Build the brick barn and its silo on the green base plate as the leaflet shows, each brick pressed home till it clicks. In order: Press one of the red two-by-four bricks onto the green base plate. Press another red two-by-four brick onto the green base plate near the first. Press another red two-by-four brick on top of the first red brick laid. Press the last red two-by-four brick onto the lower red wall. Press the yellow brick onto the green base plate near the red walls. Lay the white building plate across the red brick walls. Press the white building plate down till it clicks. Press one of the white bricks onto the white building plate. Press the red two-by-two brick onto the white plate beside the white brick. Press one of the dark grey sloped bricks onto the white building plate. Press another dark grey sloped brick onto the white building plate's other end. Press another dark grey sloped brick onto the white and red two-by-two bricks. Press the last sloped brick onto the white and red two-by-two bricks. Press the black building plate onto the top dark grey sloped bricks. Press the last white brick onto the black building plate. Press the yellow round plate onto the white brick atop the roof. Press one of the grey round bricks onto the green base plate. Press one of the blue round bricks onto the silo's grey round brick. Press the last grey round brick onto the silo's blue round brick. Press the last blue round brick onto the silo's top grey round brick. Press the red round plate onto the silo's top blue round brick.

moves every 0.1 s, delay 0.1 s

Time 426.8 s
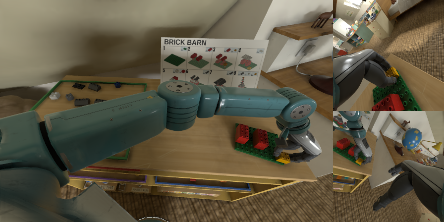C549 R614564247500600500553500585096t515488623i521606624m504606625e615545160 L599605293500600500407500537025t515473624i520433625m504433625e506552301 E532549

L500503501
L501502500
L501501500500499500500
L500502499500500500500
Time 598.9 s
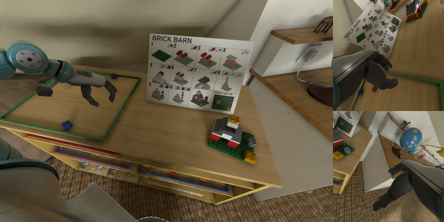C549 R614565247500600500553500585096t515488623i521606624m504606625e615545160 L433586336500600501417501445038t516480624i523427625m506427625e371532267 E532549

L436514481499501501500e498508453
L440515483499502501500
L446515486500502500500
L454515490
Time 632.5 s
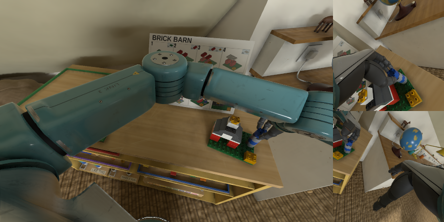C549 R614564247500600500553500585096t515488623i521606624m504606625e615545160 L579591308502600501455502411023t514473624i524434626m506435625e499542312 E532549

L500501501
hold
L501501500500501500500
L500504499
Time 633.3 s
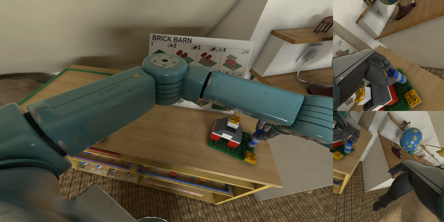C549 R614564247500600500553500585096t515488623i521606624m504606625e615545160 L580592308503600502454503411023t514473624i524434625m506435625e499543312 E532549

hold
hold
L499505500t502485496i499508498m500507497
L500500500t500501500i500501500m500501500e500496500
L500500500i500499500m500499500
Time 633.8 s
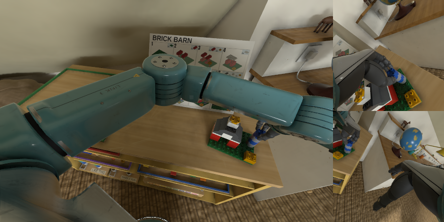C549 R614564247500600500553500585096t515488623i521606624m504606625e615545160 L580592308502600501454502411024t514473624i524434625m506434625e499542312 E532549

Lt500501500i500498500m500499500
Lt500501500i500498500m500498500
L500499500t500502500i500498500m500497500
L500495500499500501500t500508500i499492500m500491500
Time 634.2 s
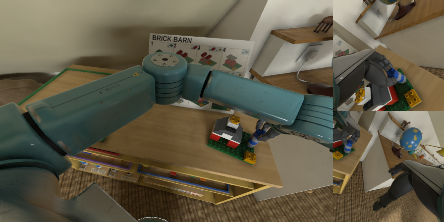C549 R614564247500600500553500585096t515488623i521606624m504606625e615545160 L579592308502600501454502411029t514476624i525431625m506431625e499542312 E532549

L500491500499500502500
L500489500t501505500i499496500m500495500
L500489500
L500493500
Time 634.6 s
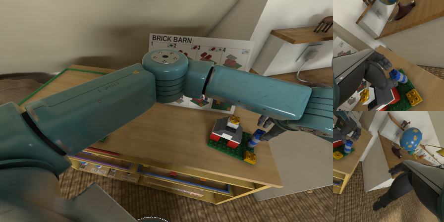C549 R614564247500600500553500585096t515488623i521606624m504606625e615545160 L579588308500600500454500411042t515482624i524425625m506424625e499540312 E532549

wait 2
Li500499500
Lt500503501i500495501m500505498
Lt500512502i497485502m499520487
Lt500522500i495476500m499527471
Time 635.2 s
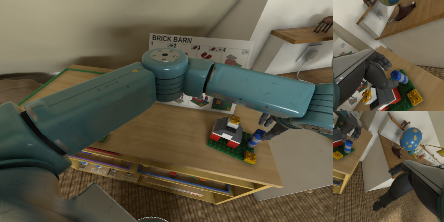C549 R614564247500600500553500585096t515488623i521606624m504606625e615545160 L579587308500600500454500411046t515486625i523419627m506431622e499539312 E532549

Lt500525498i493479498m500526456
Lt500519497i494484496m501514467
hold
Lm500501494
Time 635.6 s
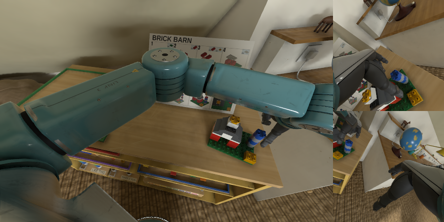C549 R614564247500600500553500585096t515488623i521606624m504606625e615545160 L579587308500600500454500411069t515511623i516395624m506457580e499539312 E532549

Lm500500495
Lm500499496
hold
hold
hold
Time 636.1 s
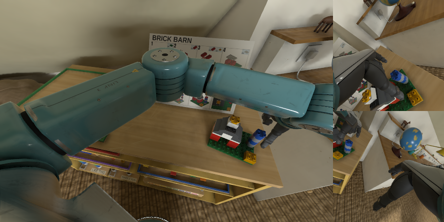C549 R614564247500600500553500585096t515488623i521606624m504606625e615545160 L579587308500600500454500411071t515512623i515394624m506456575e499539312 E532549

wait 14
L500498500t500497501i500503501
L499490502t500489502i500512502
L494480505t501485501i500517499
L480473514500502500500t501487499i500515496
L466471523499503500500t500490494i500511489e466483528
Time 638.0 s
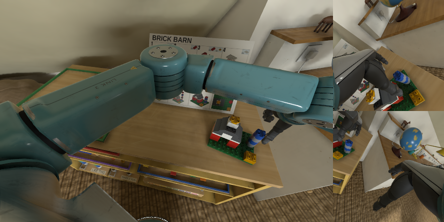C549 R614564247500600500553500585096t515488623i521606624m504606625e615545160 L577582309500600500454501411052t515500625i515409624m506456575e495536315 E532549

L453478530499504500500t500491488i501511484
L447486532500505501500t500489484i501510487
L443495532500505501500t500490487i501510493
L441500531500505501500t501488492i501509498e435502524
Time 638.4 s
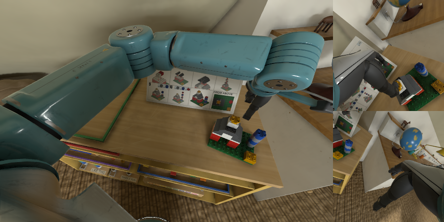C549 R614564247500600500553500585096t515488623i521606624m504606625e615545160 L557573322500600500448501415031t516487611i516424608m506456575e473533329 E532549

L440504529500506501500t501490497i500505500e431503518
L440505527500506501500t501495499i501504500e430505511
L439508525499505500500t500499500i500502500e429508503
L438509523499505500500e429508495
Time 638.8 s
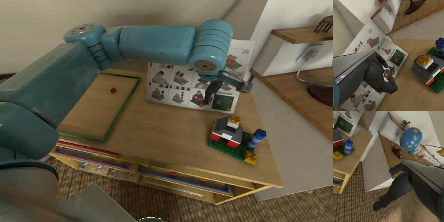C549 R614564247500600500553500585096t515488623i521606624m504606625e615545160 L531574334500600501441501419018t517476606i517431608m506456575e442535334 E532549

L438510522500504501500t500499500e429507489
L438511521500504501500t500500499i500502500m500500499e431505481
L438512521t500497499i500504499m500500497
L438511522500502500500t500499500i500499500m500501500
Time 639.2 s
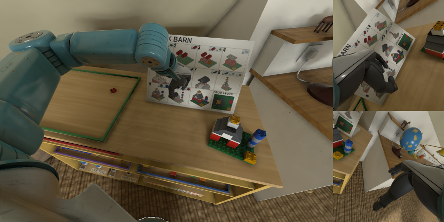C549 R614564247500600500553500585096t515488623i521606624m504606625e615545160 L505579343500600500436500423017t517476606i517432608m506456574e412538326 E532549

L439513522500502500500i500498500m500500501
L440514524
L440513526500501501500
L441513529
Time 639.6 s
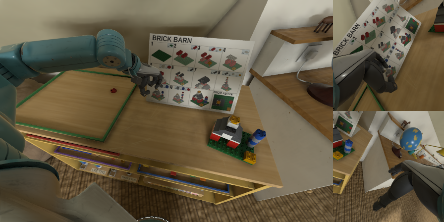C549 R614565247500600500553500585096t515488623i521606624m504606625e615545160 L479585353500600500434501425016t517475606i517431607m506457574e391539310 E532549

L443514531
L444515533
L446516535500501500500
L448517536
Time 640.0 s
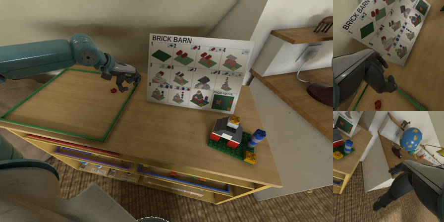C549 R614565247500600500553500585096t515488623i521606624m504606625e615545160 L454591366500600500434500425016t517475606i517431607m506456574e383537301 E532549

L452517534500501500500
L457517531
L465516526501501501500
L472515520501501501500
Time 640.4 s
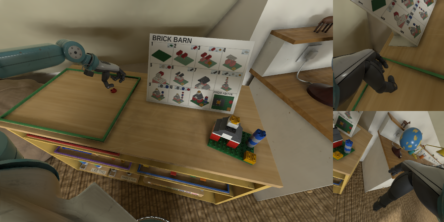C549 R614565247500600500553500585096t515488623i521606624m504606625e615545160 L435598380501600500433500426016t517475606i517431607m506456574e384538302 E532549

L482513513
L490511507
L495507503
hold
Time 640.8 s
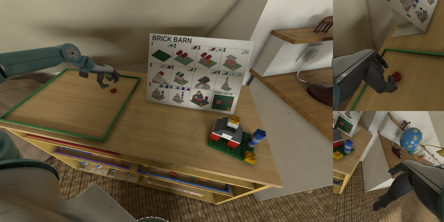C549 R614565247500600500553500585096t515488623i521606624m504606625e615545160 L428603385500600500432500426016t517475606i517431607m506456574e385539304 E532549

hold
hold
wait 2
L501504500
L501510500
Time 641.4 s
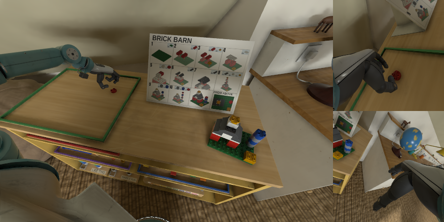C549 R614565247500600500553500585096t515488623i521606624m504606625e615545160 L428604385500600500432500426016t517475606i517431607m506456574e385539304 E532549

L501514500500501500500
L500514499
L500512500
L500510500
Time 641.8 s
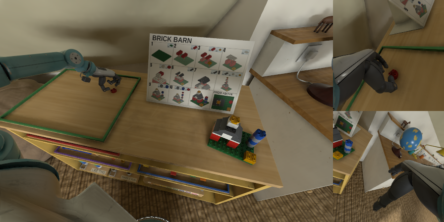C549 R614565247500600500553500585096t515488623i521606624m504606625e615545160 L428609385500600500432500427016t517475606i517431607m506456574e386540305 E532549

L500507500
L500504500
hold
hold
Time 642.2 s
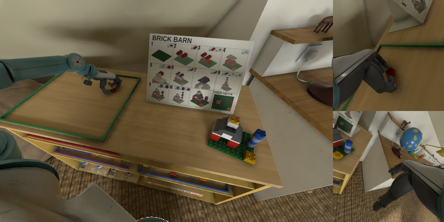C549 R614565247500600500553500585096t515488623i521606624m504606625e615545160 L428612385500600500432500427016t517475606i517431607m506456574e387541305 E532549

Lt501498500i500503500
Lt501495500i500505500
hold
Li500505500
Lt500498500i501505500
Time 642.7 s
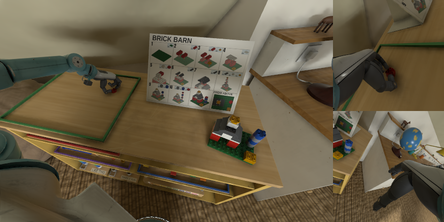C549 R614565247500600500553500585096t515488623i521606624m504606625e615545160 L428612385500600500432500427010t518471606i518435608m506456574e387541305 E532549

Li501505500
Lt500498500i501505500
Lt500500499i500502499m500500499
Lt500497498i500504497m500500497
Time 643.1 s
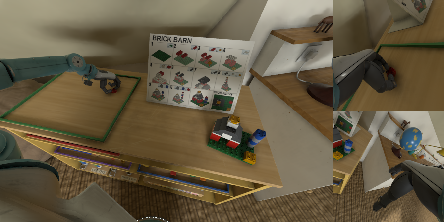C549 R614565247500600500553500585096t515488623i521606624m504606625e615545160 L428612385500600500432500427008t518471607i518439609m506456574e387541305 E532549

Li500503498
Lt500498499i500502499m500500497
Lm500500497
Li501503498m500500497
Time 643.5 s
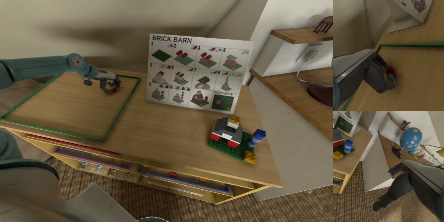C549 R614565247500600500553500585096t515488623i521606624m504606625e615545160 L428612385500600500432500427007t518470606i518438608m506456571e386541305 E532549

Lm500500497
Lm500500497
Lm500500497
Li500504498m500500497
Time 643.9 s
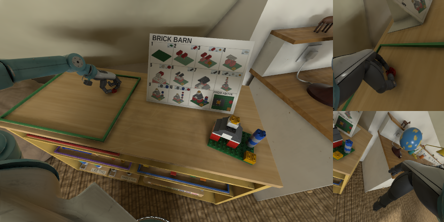C549 R614565247500600500553500585096t515488623i521606624m504606625e615545160 L428612385500600500432500427007t518470606i518438608m506456567e386541305 E532549

L500499500m500500497
L500494500m500499498
L501487499
L507480495t500498498m500499499
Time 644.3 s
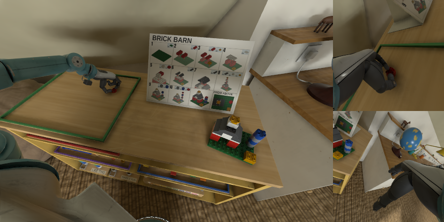C549 R614565247500600500553500585096t515488623i521606624m504606625e615545160 L428610385500600500432500427007t518470606i518438608m506456564e386540305 E532549

L515476489i501504498
L527477480499499500500
L537480471t500497498i501505498
L544481465500499500500i501506497
